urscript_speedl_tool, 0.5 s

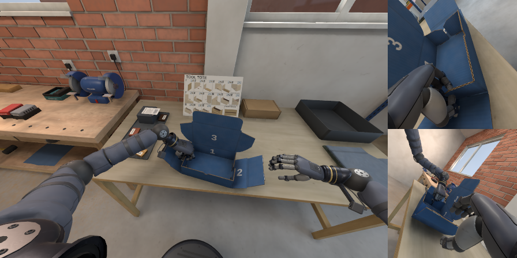R 341 491 264, -63 74 25, -69 -68 27, 57, tips 15 13 125, 21 84 125, 4 86 125, -12 86 122, -28 88 109. L -38 585 389, 1 100 2, -100 1 1, 0, tips 16 -36 105, 19 -51 108, 6 -45 63, -11 -43 55, -22 -42 51. Base. Head 11 43. Camera 617, 0 68 73, 100 0 0

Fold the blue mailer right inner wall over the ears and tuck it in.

speedl(in_tool([-0.003, -0.063, 0.047, -0.16, 0.00, 0.01]), a=5) # right
rq_move(92) # right
set_thumb([0.000, -0.024, 0.000]) # right
set_index([0.000, 0.010, 0.000]) # right
set_middle([0.000, 0.000, 0.000]) # right
set_ring([0.000, 0.000, 0.000]) # right
set_little([0.000, 0.000, 0.000]) # right
speedl(in_tool([0.000, 0.000, 0.000, 0.00, 0.00, 0.00]), a=5) # left
rq_move(255) # left
set_thumb([0.000, 0.000, 0.000]) # left
set_index([0.000, 0.000, 0.000]) # left
set_middle([0.000, 0.000, 0.000]) # left
set_ring([0.000, 0.000, 0.000]) # left
set_little([0.000, 0.000, 0.000]) # left
set_base([0.000, 0.000, 0.000])
set_head([0.00, 0.00])
